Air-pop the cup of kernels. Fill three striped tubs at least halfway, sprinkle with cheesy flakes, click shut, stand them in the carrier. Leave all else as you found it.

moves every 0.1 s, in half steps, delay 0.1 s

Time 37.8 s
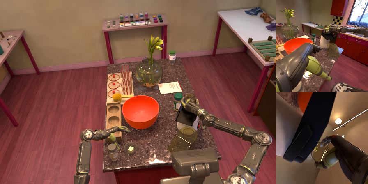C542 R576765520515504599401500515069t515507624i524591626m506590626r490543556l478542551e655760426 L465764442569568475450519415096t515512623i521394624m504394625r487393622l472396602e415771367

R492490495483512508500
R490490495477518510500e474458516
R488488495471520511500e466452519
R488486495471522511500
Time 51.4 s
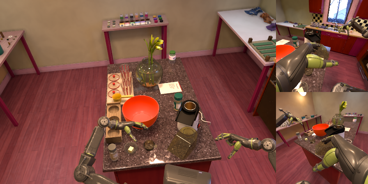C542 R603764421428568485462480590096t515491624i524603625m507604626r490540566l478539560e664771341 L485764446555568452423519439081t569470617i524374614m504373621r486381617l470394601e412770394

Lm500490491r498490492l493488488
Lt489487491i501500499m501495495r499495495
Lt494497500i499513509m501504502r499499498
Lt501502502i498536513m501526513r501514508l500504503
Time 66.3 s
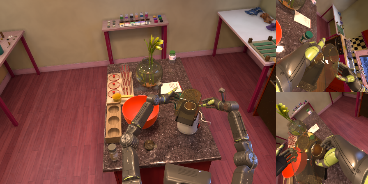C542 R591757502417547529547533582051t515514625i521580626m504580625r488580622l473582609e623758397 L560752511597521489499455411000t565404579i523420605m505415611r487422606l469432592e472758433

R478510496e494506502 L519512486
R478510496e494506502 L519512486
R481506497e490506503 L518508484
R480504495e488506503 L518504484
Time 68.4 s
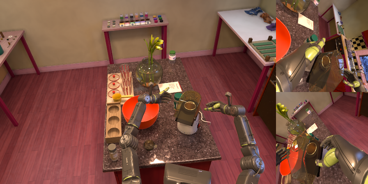C542 R598761497416546528545533583050t516514624i521578625m504580625r488580622l473582609e631763392 L547756518597519486496455411000t565404579i523420605m505416611r487422606l469432592e471760433

hold
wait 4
Rt503502500i500503500
Rt526516499i501516499m500509502r500503500l500501500
Rt548538488i503538492m500533501r499520500l497508499
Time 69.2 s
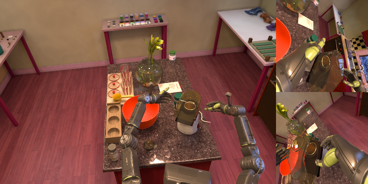C542 R598761497416546528545533583051t516514624i521580625m504580625r488580622l473582609e631763392 L546756518597520486497455411000t565404579i523420605m505416611r487422606l469432592e471760433

Rt550558470i505551480m500555491r497543493l493520493
Rt524567457i504542478m500554482r496549485l490530485
Rt491558459m500535482r496539480l491528482
Rt483534476i501509492r498523483l495518486
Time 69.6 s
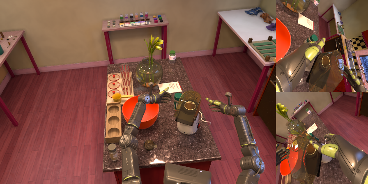C542 R598761497416546528545533583047t574570598i525631609m504633619r485621616l466601603e631763392 L546756518597520486497455411000t565404579i523420605m505416611r487422606l469432592e471760433

Rt492510493i500502498m500508492r499507494l498509492
Rt498495505i495483514m500486509r500494505l499504496
Rt495480512i491450526m500439517r502459519l501486510
Rt484467512i492423522m501403491r505415503l509443513
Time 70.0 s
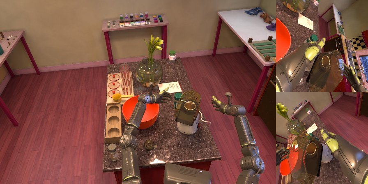C542 R598761497416546528545533583026t559600577i525636605m504646609r483639604l461620588e631763392 L546756518597520486497455411000t565404579i523420605m505416611r487422606l469432592e471760433

Rt472457503i497427508m502416456r506413465l515422486
Rt471461496i500455497m502457451r505445449l513439461
Rt480475493i501483497r502483461l510474462
Rt489488495i500495498l504497481
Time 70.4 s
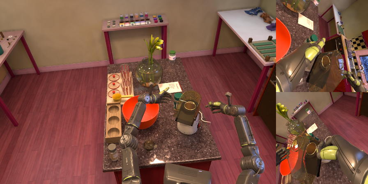C542 R598761497416546528545533583000t533558586i517554626m506544582r489543582l474542580e631763392 L546756518597520486497455411000t565404579i523420605m505416611r487422606l469432592e471760433

Rt494497497i500499500m500500498r500499494l501500494
Rt498498499l500501497 Lt501502501i500499501
Rt498498498i500499500 Lt510519513i499495510m500497503r500499501
Lt507550532i499486519m499491509r500493507l500496505
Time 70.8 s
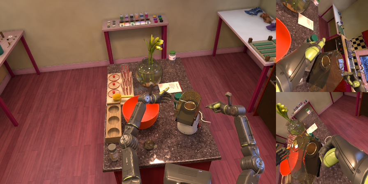C542 R598761497416546528545533583000t523545582i517549625m506543575r490540566l477539561e631763392 L546756518597520486497455411000t565405580i523419605m505416611r487422606l469432592e471760433

Lt482578542i498478516m499485511r501483513l502484513
Lt448586531i499483508m499486509r501476513l503471512
Lt446561514i499494502m500487506r501480508l503469503
Lt467533500i500500501l502484499
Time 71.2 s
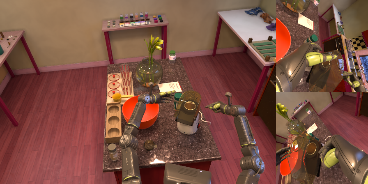C542 R598761497416546528545533583000t521544580i517548625m506544575r490540566l477539560e631763392 L546756518597520486497455411064t554478623i521397624m504401622r487404619l470414605e471760433

Lt488514497i500499500m500496501
Lt493506498l501499500
Ll501498499
hold
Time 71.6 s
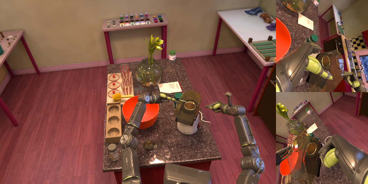C542 R598761497416546528545533583000t521544580i517548625m506544575r490540566l477539560e631763392 L546756518597520486497455411096t519512623i521395625m504394625r488393622l472397603e471760433

R501504496502500499500 L495496491502500501500t499485501i500510501m500511500r500511500l500509504
R503518495503504497500 L487494485505504505500t500483501i500512501m500513500r500512500l500509505
R507538496505508495500 L475492478509508510500t500485501i500513500m500512500r500511500
R510560499506510492500 L462486467516512514500t500487500i500511500m500512500r500511500l501508503
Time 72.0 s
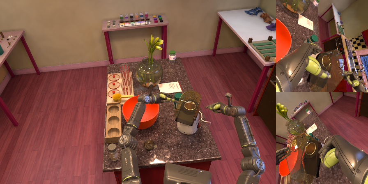C542 R599763497417547529547532583000t521544580i517548625m506544575r490540566l477539560e632765391 L545756517597521486496456410082t515501624i521404626m504402625r488402622l472403606e469760433

R515578500509514489500e525544478 L451484460520514519500t500486500i500511500m500512500r500512500l501512503e450490491
R514588498511518489500 L448484456522518521500t500487500i500512500m500512500r500511500l500512502e450488485
R516592498511518489500 L446482455523518523500t500489500i500511500m500512500r500512500l500513500
R518592499511516489500 L446484455523518523500t500492500i500512500m500512500r500512500l500510500
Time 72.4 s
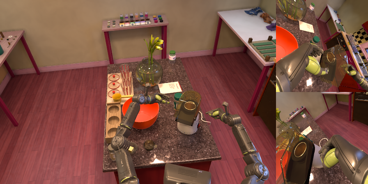C542 R602780498424550541557523579000t521544580i517548625m506544575r490540566l477539560e638774386 L536754509591536480492468405052t515485624i521418626m504417625r488416622l473416610e458759430

R518592499511516489500 L447490461523518523500t500499500i500502500m500501500r500507500l500505500
R516594500511518489500 L446500472523520523500t501485497i500508498m500503499r500506500l500504500
R515594500511518489500 L444508485523520523500t500499500i500503500m500501500
R515588500509516489500e485550492 L441518496522518521500t501485496i500511498m500507499
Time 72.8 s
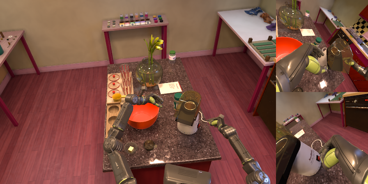C542 R606801499434553554568511572000t521544580i517548625m506544575r490540566l477539560e639786381 L523753501580555476483483403036t515477624i521427625m504424625r488427622l472425610e449757427

R513574501507514490500e482542495 L440526502522518521500t499505501i500499501m500502501
R510552499506510492500e483532499 L439530505523518523500m500502500
R506528498505506495500e487522499 L441530504523518523500
R503510497e492510502 L441530504523518523500m500501500
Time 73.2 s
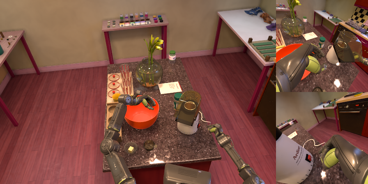C542 R610817501444554563576502565000t521544580i517548625m506544575r490540566l477539560e637795379 L510759502567571477471496404028t515473623i521431625m504429625r488429622l472427609e445758425

R501500498500502500500 L441530504525518522500
L443528504525518522500
L441530504524518525500
L440530502524518525500
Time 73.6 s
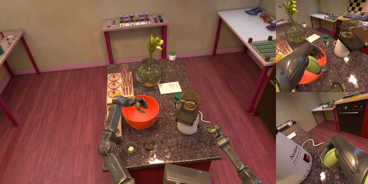C542 R610818501446553565577501564000t521544580i517548625m506544575r490540566l477539560e636797379 L496767504551584483458507409031t515476624i521430626m504430625r488429622l472427609e441759423

L442530502523518523500
R501498496 L443530504523518523500
L443530504523518523500
L442530502523518523500
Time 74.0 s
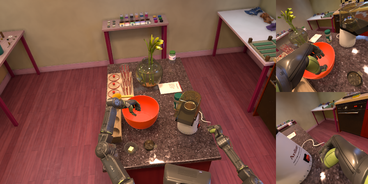C542 R610818501446553565577501564000t521544580i517548625m506544575r490540566l477539560e636797379 L482775506534594493444514418031t515476624i521430626m504430625r488429622l472427609e438761422

L442532502523516523500
Re497500503 L447532503522516521500e482508488
L457536502519514517500e483510490
L474540503511510511500
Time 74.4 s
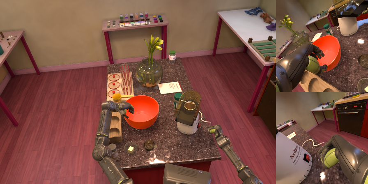C542 R610818501446553565577501564000t521544580i517548625m506544575r490540566l477539560e636797379 L469782508518598506432517429031t515476624i521430626m504430625r488429622l472427609e433763419

L492538502506506507500
L502528501
L504516499
hold
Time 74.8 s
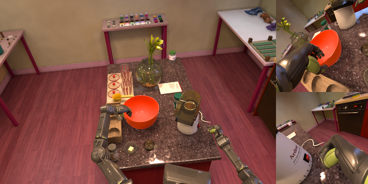C542 R610819501446554565577501564000t521544580i517548625m506544575r490540566l477539560e636797379 L465791509513599512427517433031t515476624i521430626m504430625r488429622l472427609e432767417

hold
hold
hold
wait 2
R504498499 L505496496
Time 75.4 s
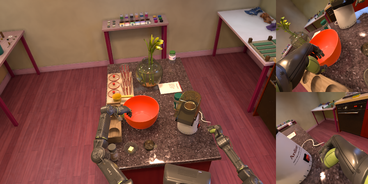C542 R610818501446554565577501564000t521544580i517548625m506544575r490540566l477539560e636797379 L465792509513598512428517433031t515476624i521430626m504430625r488429622l472427609e432767417

hold
hold
hold
L504504499
L504514501
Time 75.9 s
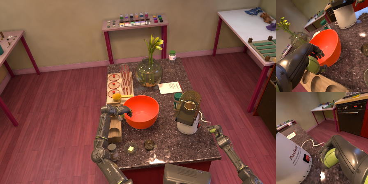C542 R610818501446553565577501564000t521544580i517548625m506544575r490540566l477539560e636797379 L465791509513598512428517433031t515476624i521430626m504430625r488429622l472427609e432767417

L507524502
L507532502
L509534502
L509536502
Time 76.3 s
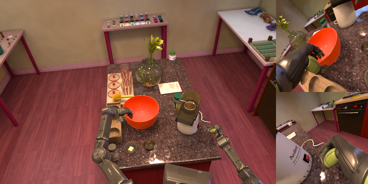C542 R610819501446553565577501564000t521544580i517548625m506544575r490540566l477539560e636797379 L466797511513598512428517433031t515476624i521430626m504430625r488429622l472427609e433769418

L507536502
L506536500
L506534500
L506536500
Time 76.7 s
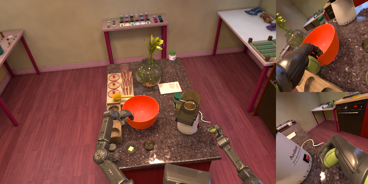C542 R610819501446553565577501564000t521544580i517548625m506544575r490540566l477539560e636797379 L468805512513598512428517433031t515476624i521430626m504430625r488429622l472427609e433773418

L504528501
L504518499
L504508499
hold
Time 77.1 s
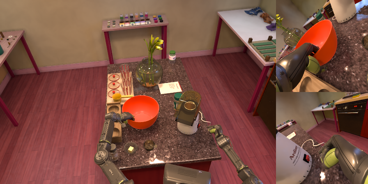C542 R610819501446554565577501564000t521544580i517548625m506544575r490540566l477539560e636797379 L468812512513598512428517433031t515476624i521430626m504430625r488429622l472427609e434776418

hold
L501496496
Lt500496500i500506500m500505500r500506500l500505500
hold
Lt500496500i500506500m500505500r500506500l500505500
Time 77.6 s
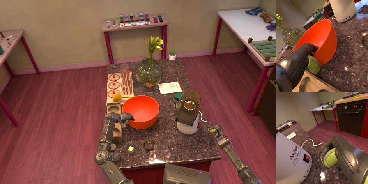C542 R610818501446553565577501564000t521544580i517548625m506544575r490540566l477539560e636797379 L468813513513598512428517433027t515475624i521432626m504432625r488432622l472430609e434776418

Lt500496500i500506500m500505500r500506500l500505500
Li500506500m500505500r500506500l500505500
Lt500497500i500506500m500505500r500506500l500505500
Lt500496500i500501499m500505500r500506500l500506500
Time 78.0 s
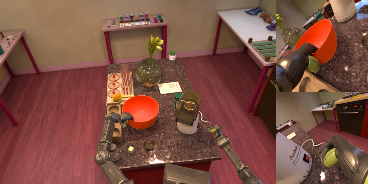C542 R610819501446553565577501564000t521544580i517548625m506544575r490540566l477539560e636797379 L468813513513598512428517433016t515470624i521439626m504439625r488440622l472436609e434776418

Lt500496500i500500499m500505500r500506500l500506500
Lt500496500m500505500r500506500l500506500
Lt500496500m500505500r500505499l500506500
Lt500496500i500499500m500505500r500500499l500505500
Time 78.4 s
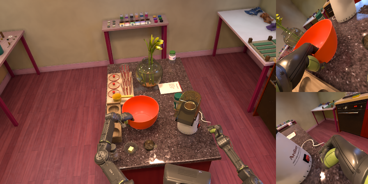C542 R610819501446553565577501564000t521544580i517548625m506544575r490540566l477539560e636797379 L468812513513598512428517433009t515466624i521440625m504444625r487446622l472443609e434776418

Lt500496500m500505500
Lt500496500m500501500
Lt500499500m500501499l501500500
Lt502485494i499507498m500505497r500501499
Lt504471485i499515494m500510494r500503499
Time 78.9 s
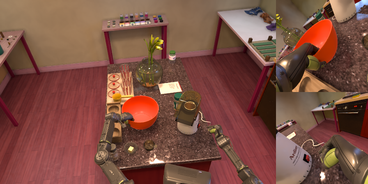C542 R610818501446553565577501564000t521544580i517548625m506544575r490540566l477539560e636797379 L468812512513598512428517433004t515462625i521439625m504447626r488445621l472447609e434776418

Lt506462477i499520491m501514492r501504498
Lt505465479m501515492
Li499516493r501504499
Lm502515492r500503499
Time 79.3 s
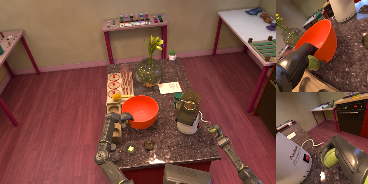C542 R610819501446553565577501564000t521544580i517548625m506544575r490540566l477539560e636797379 L468813512513598512427517433000t516458623i521444623m506447625r488447620l473447609e434776418

Lt503466480
L501496498r500503499
L501492496503498497500
L501484496509498493500
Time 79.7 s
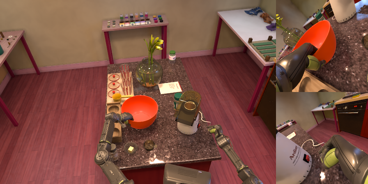C542 R610819501446553565577501564000t521544580i517548625m506544575r490540566l477539560e636797379 L469812513513598512427518434000t516458623i518444623m502447625r488448621l473447609e435776418

L496480495511498489500e482500486
L496476495513498486500
L498478494513498488500
L500482494510500491500t503467481i502517492m503515492r501504498
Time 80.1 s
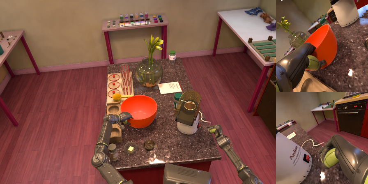C542 R610818501446553565577501564000t521544580i517548625m506544575r490540566l477539560e636797379 L468809512521596520430529435000t516458623i518444624m502448625r488448621l473447609e430777415

L503486495507500494500
L503490497
Lt499466480i496516493r500501500
L501494498i495514493m500514492r500503499l501503499
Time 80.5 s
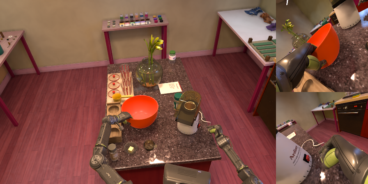C542 R610819501446553565577501564000t521544580i517548625m506544575r490540566l477539560e636797379 L468807512524594523431533436000t519459623i525445624m505448626r488448620l473446610e428778413

L501494498
L503486497506500500500i500516492l500502499
L505474495511500501500
L503466482515502502500
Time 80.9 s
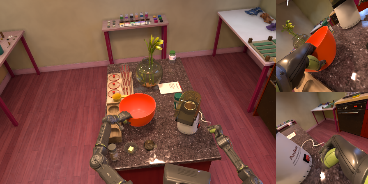C542 R610819501446554565577501564000t521544580i517548625m506544575r490540566l477539560e636797379 L468806513524594525431534436000t517458623i521444624m502449625r488450620l473449609e428778413

L500464465515508502500
L495472445511514501500
L493480429504520499500t498466480i497516493m504514492r500502499
L491486424502524499500
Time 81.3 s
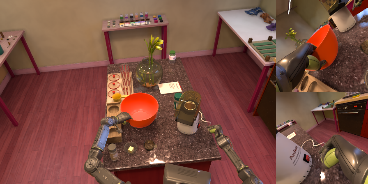C542 R610818501446553565577501564000t521544580i517548625m506544575r490540566l477539560e636797379 L468801504524592530426537444000t518459623i523444623m502449625r488449620l473448609e422777407

L493486423502524499500
L497488424501526498500
L504490424501526498500
L516492425501528498500t498466480m504515490
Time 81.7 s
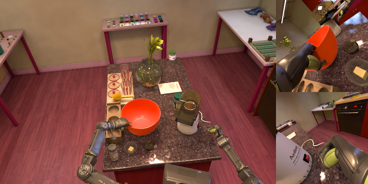C542 R610819501446553565577501564000t521544580i517548625m506544575r490540566l477539560e636797379 L466799488529592525417538459000t517459623i522444624m502449625r488450620l473448609e414775397

L527494428501528498500
L537494431501530498500
L539496433500530500500t497466480m503514491
L544496436500530500500e496494495
